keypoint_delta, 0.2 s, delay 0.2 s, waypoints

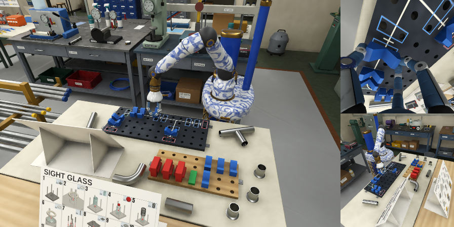R -102 752 998, -6 98 -18, -25 -18 -95, 48, tips 0 -77 146, 9 6 147, -6 7 147. Base. Camera 818, -1 60 80, 100 1 0

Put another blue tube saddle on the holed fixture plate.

R500500499497497485505503514t500514503i494487494m504494497 B500500500
